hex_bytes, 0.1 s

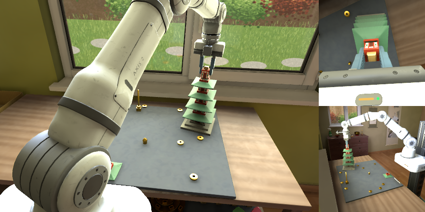R 200 317 818, 0 100 0, 93 0 -37, 30. Base. Camera 600, 1 51 86, 100 -2 0

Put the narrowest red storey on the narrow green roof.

800800800800800800C8C800800800
